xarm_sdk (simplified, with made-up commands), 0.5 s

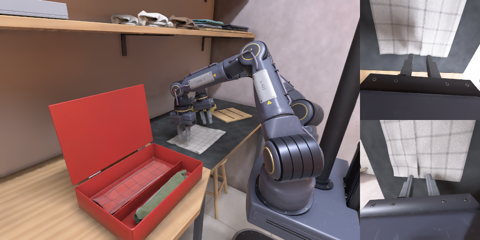R 496 -207 47, -35 0 -94, 94 -1 -35, 28. L 489 37 50, -13 0 -99, -99 0 13, 28. Base. Camera 56 736 471, 51 -77 -38, -83 -56 2
right.set_servo_cartesian([496.2, -207.4, 47.1, -159.8, 0.1, 89.5])
right.set_gripper_position(214)
left.set_servo_cartesian([489.1, 36.7, 50.0, 172.6, 0.0, -90.2])
left.set_gripper_position(217)
base.move(0.0, 0.0, 0.0)

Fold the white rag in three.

right.set_servo_cartesian([513.1, -206.2, 73.6, -165.9, -0.1, 89.5])
left.set_servo_cartesian([487.1, 39.3, 81.2, 179.9, -0.1, -90.2])
left.set_gripper_position(216)
base.move(0.0, 0.1, 0.0)
